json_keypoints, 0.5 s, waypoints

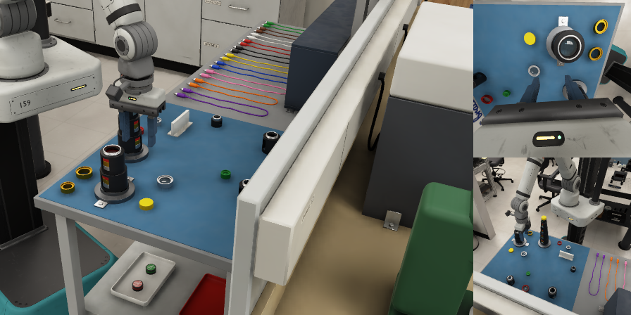R 538 36 118, 0 -1 -100, -89 -45 0, 51. Base. Camera 1400 -607 732, -56 64 -52, 72 69 6
{"arm": {"points": [537.3, 36.6, 237.7, 569.4, 51.9, 117.7, 505.8, 19.5, 117.7]}, "base": [0.0, 0.0, 0.000]}

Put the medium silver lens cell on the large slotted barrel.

{"arm": {"points": [560.5, 63.2, 201.9, 578.5, 94.1, 82.0, 543.8, 31.8, 81.9]}, "base": [0.2, 0.0, 0.000]}
